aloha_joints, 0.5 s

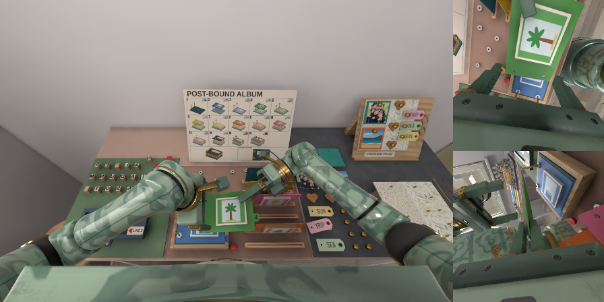R joints 25 27 -43 86 137 -101 28, 310 -49 950, -47 81 -34, 17 -29 -94, 9. L joints 21 25 -55 132 74 -125 24, 282 54 964, 15 -25 -96, -99 -2 -15, 94. Torso joints 445. Base. Head 0 54. Camera 107 -1 1473, 58 0 -81, 0 -100 0
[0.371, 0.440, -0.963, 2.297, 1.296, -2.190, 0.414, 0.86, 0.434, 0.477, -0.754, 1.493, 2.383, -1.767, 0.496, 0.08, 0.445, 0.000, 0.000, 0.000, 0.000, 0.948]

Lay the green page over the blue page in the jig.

[0.351, 0.393, -0.997, 2.296, 1.204, -2.150, 0.404, 0.86, 0.434, 0.477, -0.754, 1.493, 2.384, -1.766, 0.496, 0.00, 0.445, 0.000, 0.000, 0.000, 0.002, 0.947]
